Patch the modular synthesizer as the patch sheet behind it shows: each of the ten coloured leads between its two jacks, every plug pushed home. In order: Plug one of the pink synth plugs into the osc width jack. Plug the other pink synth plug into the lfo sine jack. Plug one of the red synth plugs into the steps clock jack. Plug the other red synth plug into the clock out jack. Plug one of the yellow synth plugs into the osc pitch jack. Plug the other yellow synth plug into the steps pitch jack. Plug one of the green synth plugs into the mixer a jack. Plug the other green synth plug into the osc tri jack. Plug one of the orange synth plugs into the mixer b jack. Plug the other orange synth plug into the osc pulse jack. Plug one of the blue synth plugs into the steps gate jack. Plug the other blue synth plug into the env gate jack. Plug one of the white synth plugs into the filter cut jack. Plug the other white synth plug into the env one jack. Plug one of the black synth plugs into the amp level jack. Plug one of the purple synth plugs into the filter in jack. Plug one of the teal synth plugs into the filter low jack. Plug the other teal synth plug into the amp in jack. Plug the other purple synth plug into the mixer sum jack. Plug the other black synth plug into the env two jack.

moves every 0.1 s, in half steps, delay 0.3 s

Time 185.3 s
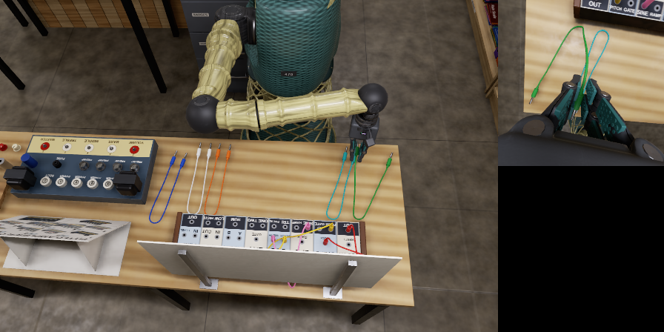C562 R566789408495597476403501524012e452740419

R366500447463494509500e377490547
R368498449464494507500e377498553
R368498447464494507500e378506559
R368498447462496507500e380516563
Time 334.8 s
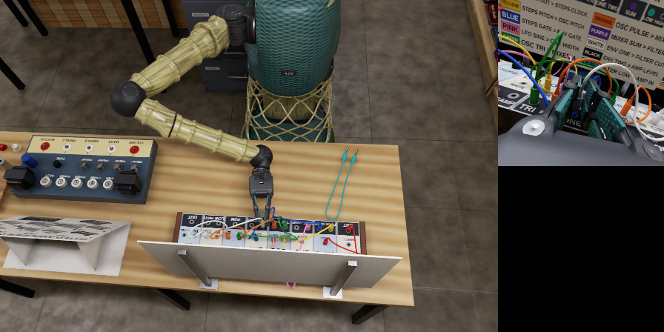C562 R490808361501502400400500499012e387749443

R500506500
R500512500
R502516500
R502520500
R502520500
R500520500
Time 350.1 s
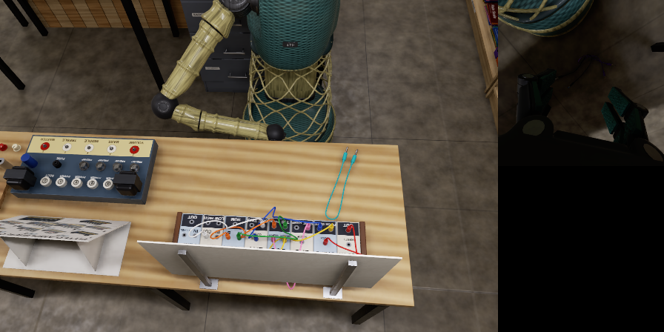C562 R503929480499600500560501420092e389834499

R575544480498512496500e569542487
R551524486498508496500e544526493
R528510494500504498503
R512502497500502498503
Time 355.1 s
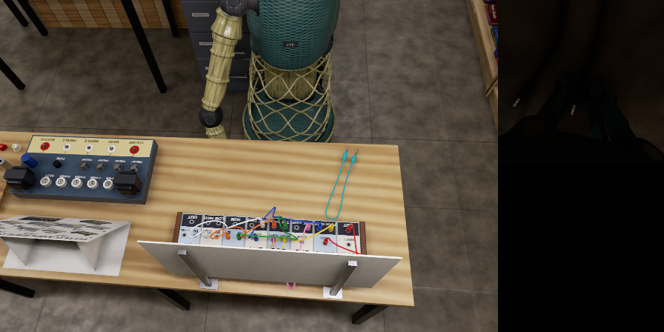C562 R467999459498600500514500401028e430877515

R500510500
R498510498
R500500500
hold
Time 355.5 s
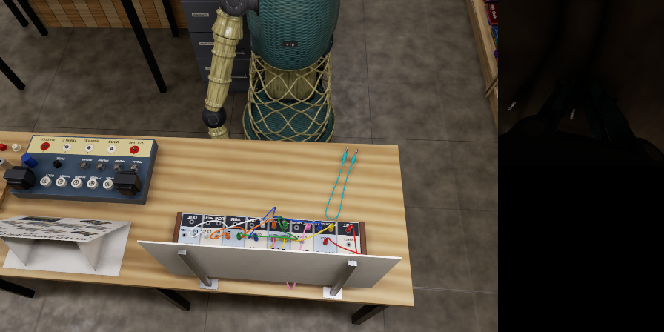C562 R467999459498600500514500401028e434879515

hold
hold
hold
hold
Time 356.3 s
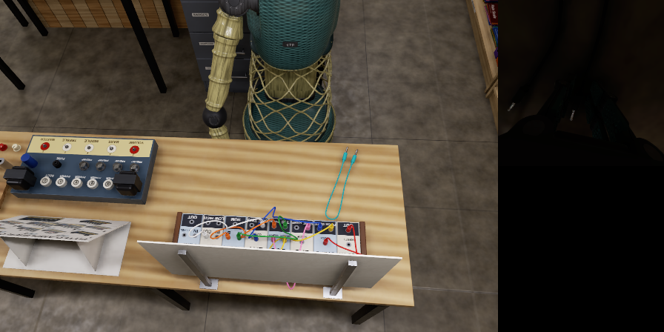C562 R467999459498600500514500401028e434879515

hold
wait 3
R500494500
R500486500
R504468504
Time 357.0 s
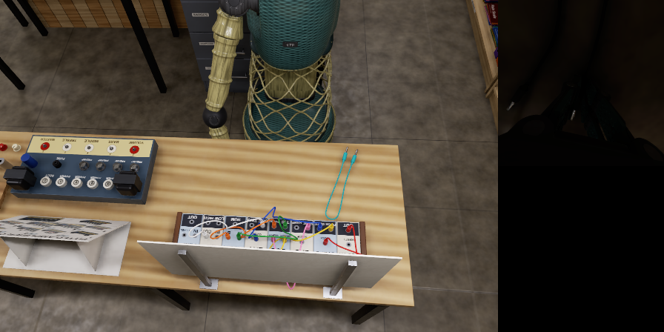C562 R467999458498600500514500401012e434879515

R515446509500500500500
R525426518
R540412527e422462500
R551404536e430466505
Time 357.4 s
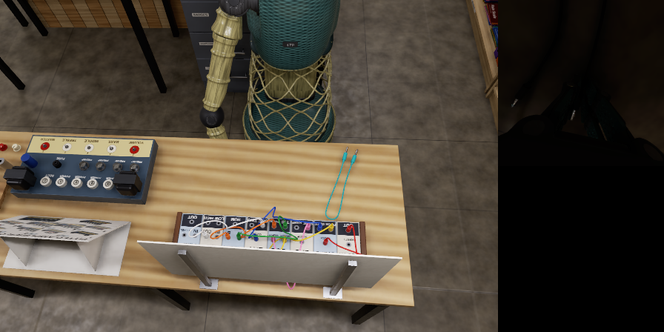C562 R467999459498600500514500401012e429877514

R557402538e442468502
R561402540e454470499
R561404544e464474499
R563404542e470476496
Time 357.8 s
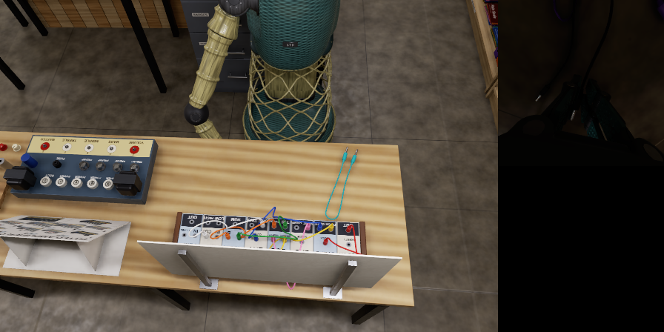C562 R475999464497600499514499401012e413869514

R561404540e475480494
R561404542e481482493
R559402540e487482493
R553402534e489482491
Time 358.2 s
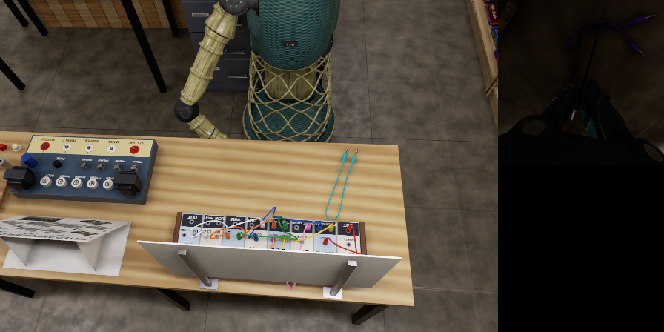C562 R488994473498600499514499401012e404862514

R544404527502500498500e487480489
R527404518e481476487
R513404511e479470486
R506402506e477466486
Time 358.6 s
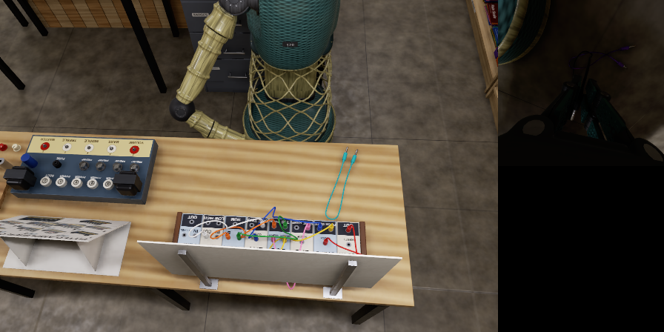C562 R500973481498600499514499401012e400859513

R504402502e479466486
R502402500e479466486
R502402500e481466485
R502402500e481464483
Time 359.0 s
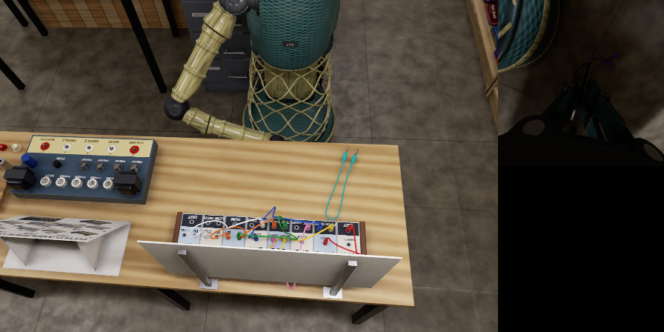C562 R504952484499600499514499401012e395852510

R502402500e483466483
R502402500502500500500e485466483
R502404500e487464481
R500402500e489462481
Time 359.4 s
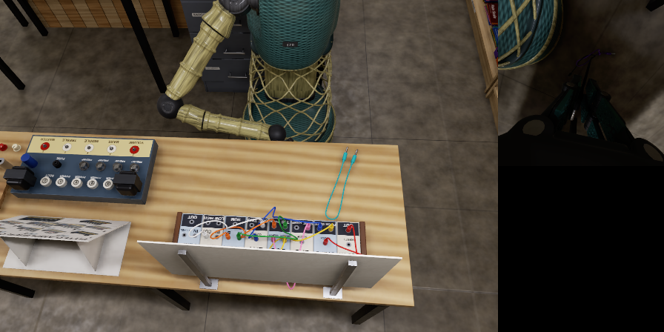C562 R504930484499600499514499401012e390845507

R500406500e491464481
R502420500e495470480
R502436500e497478484
R502460500e499486490
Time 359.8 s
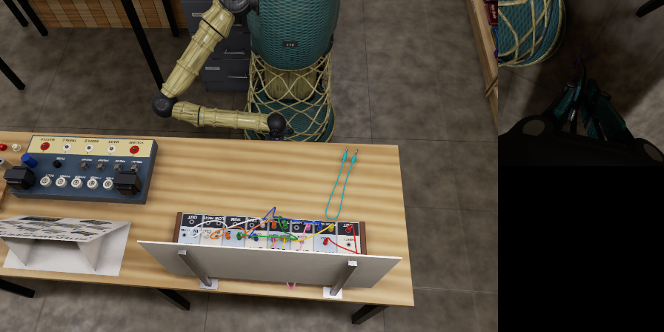C562 R504909484500600499513499401012e387837504

R502480500500500500500
R502492502
hold
hold
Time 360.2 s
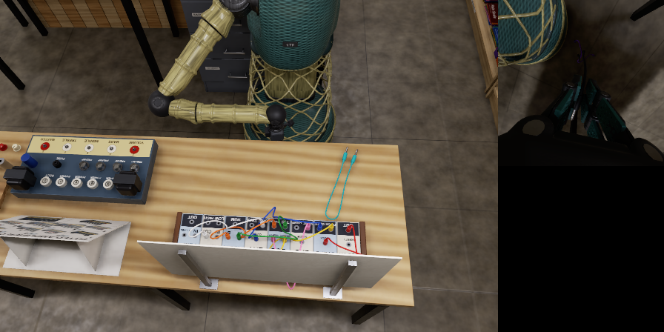C562 R504895484499600500513500401012e386832501

hold
hold
hold
hold
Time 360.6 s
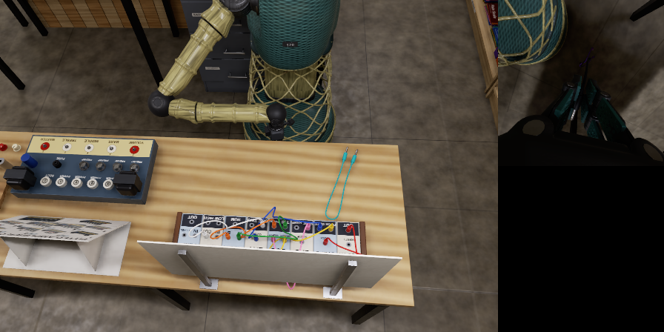C562 R504894484499600499513500401012e386831500

hold
hold
hold
hold
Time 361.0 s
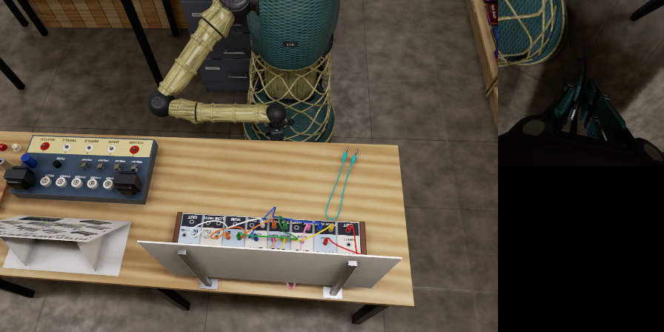C562 R505894484499600499513500401012e386831500

hold
hold
hold
hold
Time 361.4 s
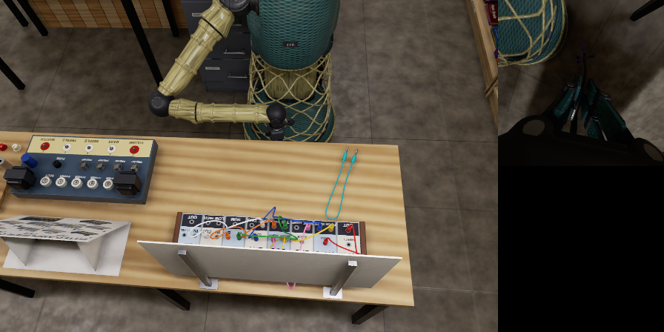C562 R505894484499600499513500401012e386831500

hold
hold
hold
hold
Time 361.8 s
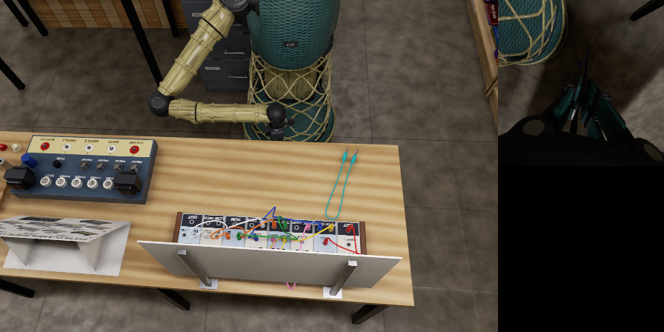C562 R505894484499600499513500401012e386831500

hold
hold
hold
hold
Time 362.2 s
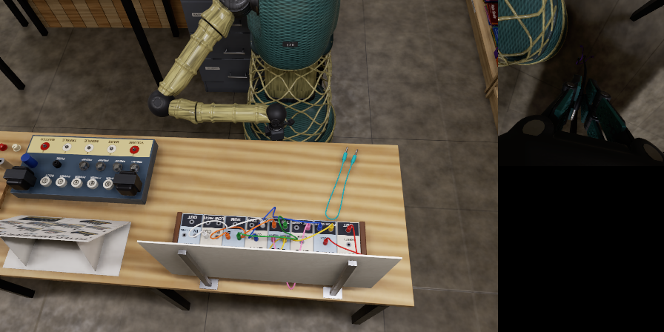C562 R505894484499600499513500401012e386831500

hold
hold
hold
hold
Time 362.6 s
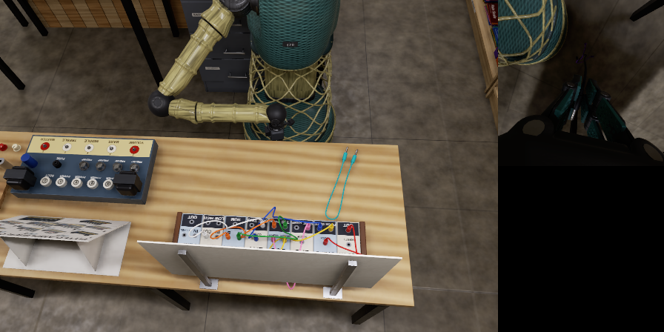C562 R505894484499600499513500401012e386831500

hold
hold
hold
hold
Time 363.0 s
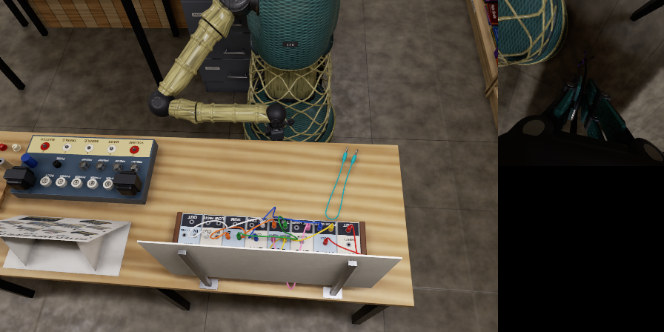C562 R505894484499600499513500401012e386831500

hold
hold
hold
hold
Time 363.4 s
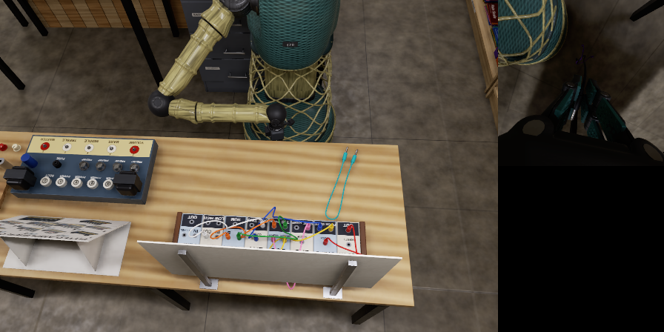C562 R505894484499600499513500401012e386831500

hold
hold
hold
hold
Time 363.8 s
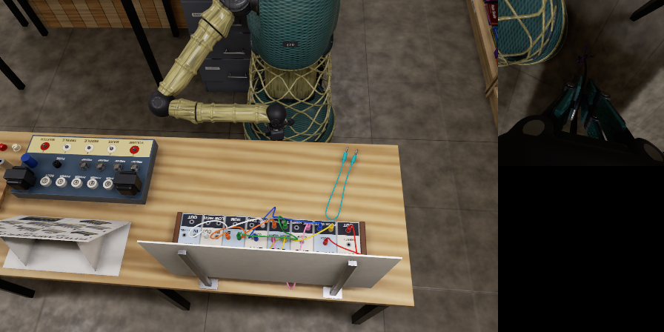C562 R505894484499600499513500401012e386831500

hold
hold
hold
hold
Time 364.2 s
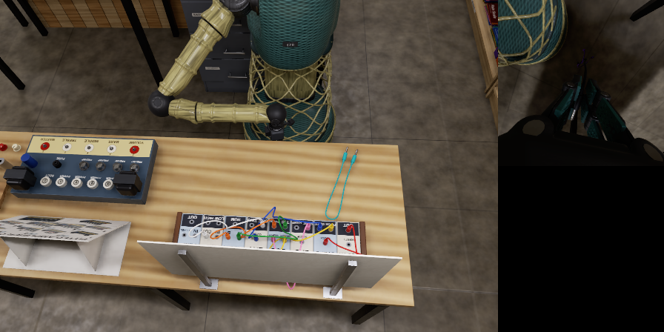C562 R505894484499600499513500401012e386831500

hold
hold
hold
hold
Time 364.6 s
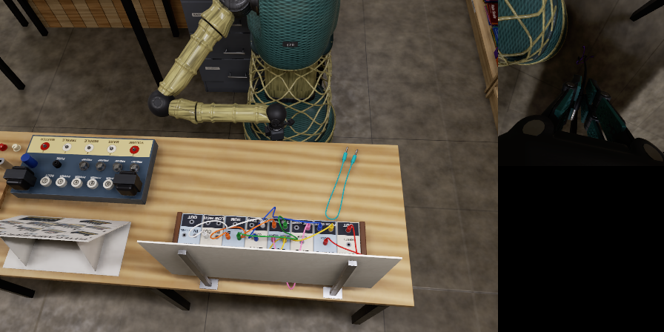C562 R505894484499600499513500401012e386831500

hold
hold
hold
hold
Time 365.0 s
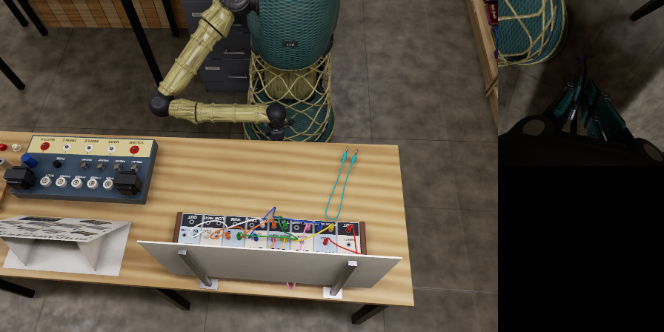C562 R505894484499600499513500401012e386831500

hold
hold
hold
hold
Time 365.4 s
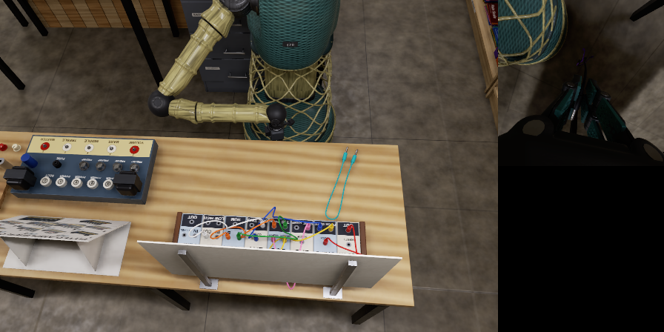C562 R505894484499600499513500401012e386831500

hold
hold
hold
hold
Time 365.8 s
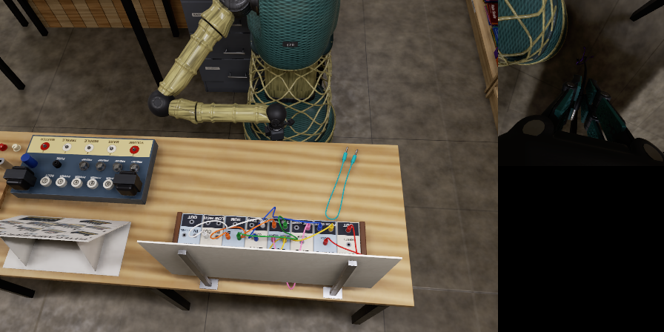C562 R505894484499600499513500401012e386831500

hold
hold
hold
hold
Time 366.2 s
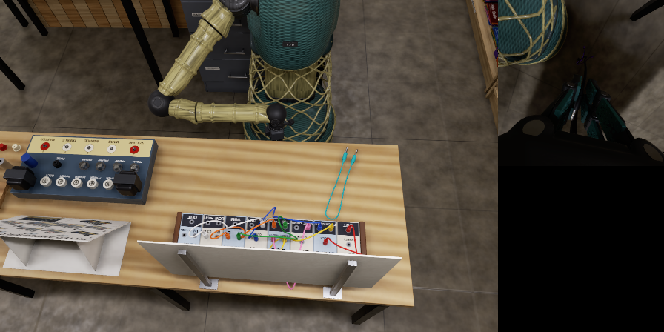C562 R505894484499600499513500401012e386831500

hold
hold
hold
hold
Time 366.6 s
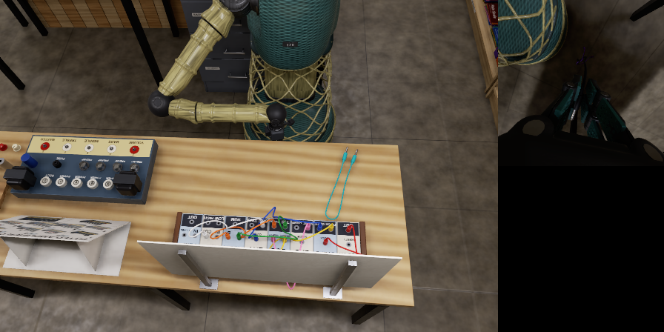C562 R505894484499600499513500401012e386831500

hold
R500472500
R500438500
R502410500e498466478
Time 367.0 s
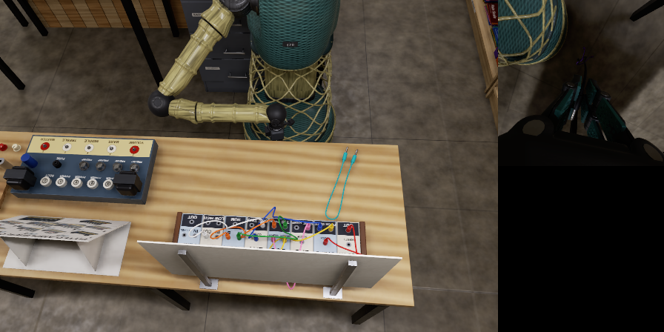C562 R505894484499600499513500401012e386831500

R502398500e500464476
R500406500e502462476
R500442500
R502554500e501524512
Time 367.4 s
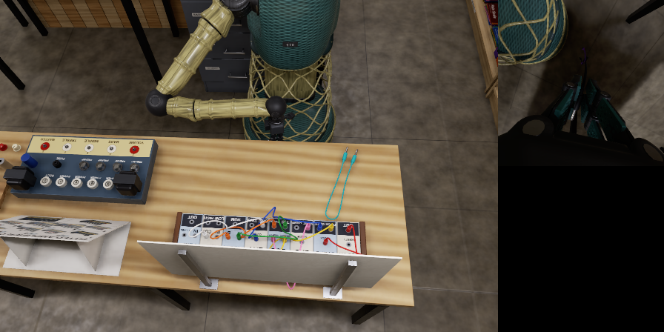C562 R505880484500600499513499401012e385826498

R502638498e502560534
R500532500e499516510
R500394502e496456476
R500472502e498488494
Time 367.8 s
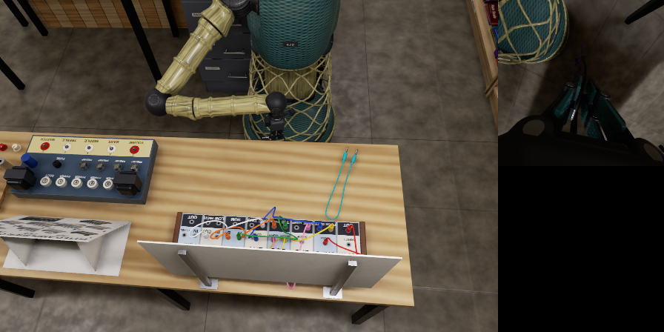C562 R505880484499600500513500401012e386823496

R500606500e502546526
R498532500e501514508
R500390502e498452474
R502440502e499474486
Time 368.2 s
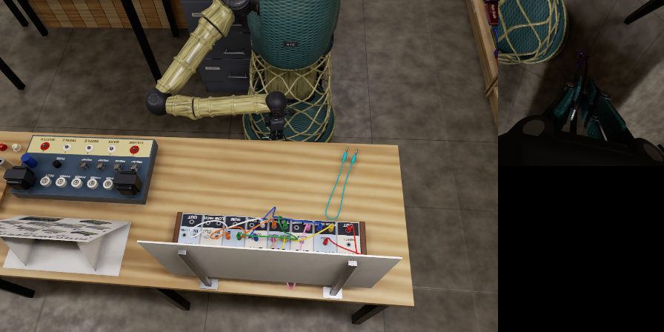C562 R505880484499600500513500401012e385823496

R502572500e501532516
R498590498e502540522
R498534500
hold
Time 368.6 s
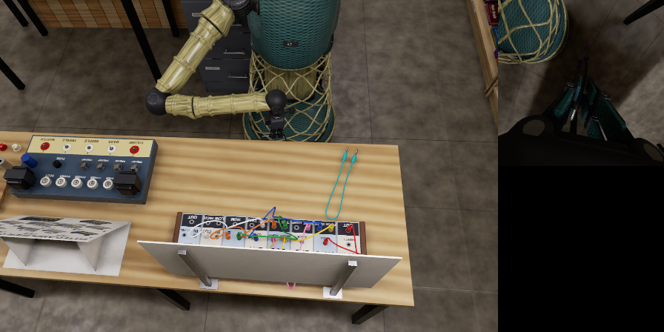C562 R505876484499600499513499401012e385822495

hold
R500500500
hold
hold
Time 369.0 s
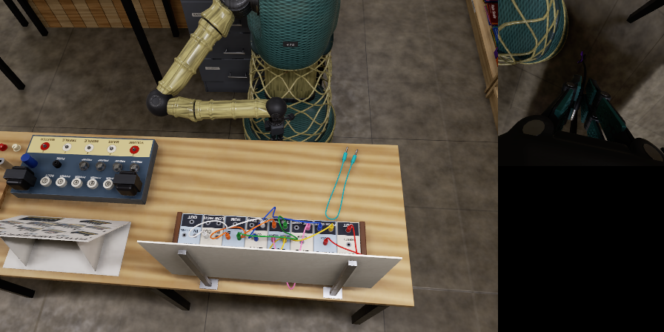C562 R505884484499600499513499401012e385827498

hold
hold
hold
hold
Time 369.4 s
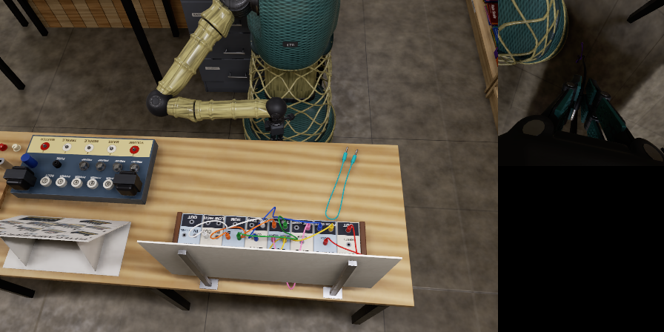C562 R505884484499600499513500401012e385827498

hold
hold
hold
hold
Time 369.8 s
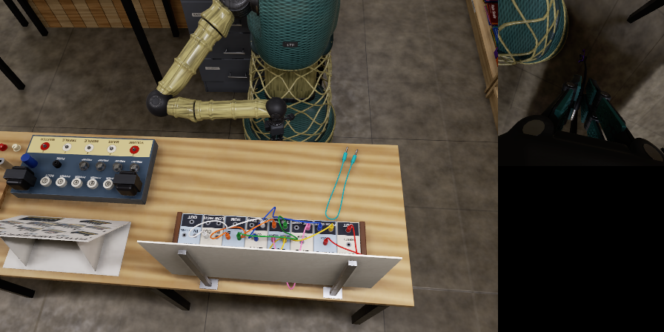C562 R505884484499600499513500401012e385827498

hold
hold
hold
hold
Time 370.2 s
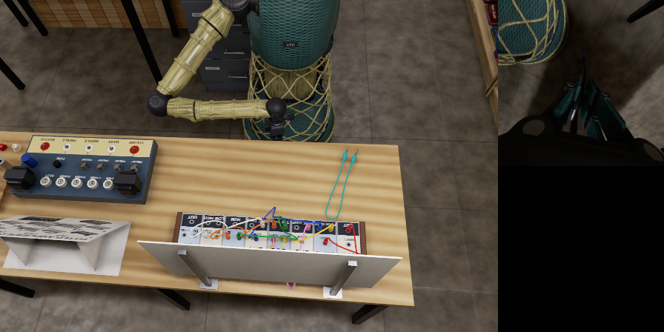C562 R505884484499600499513500401012e385827498

hold
hold
hold
hold
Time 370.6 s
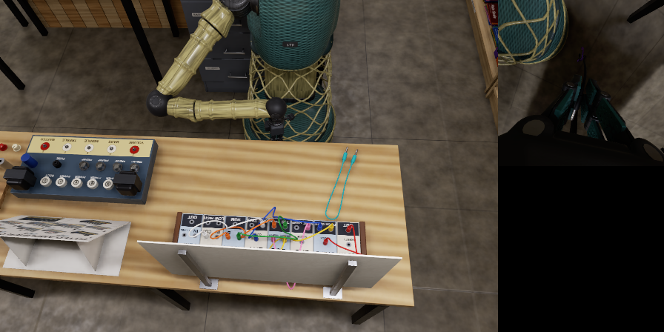C562 R505884484499600499513500401012e385827498

hold
hold
hold
hold
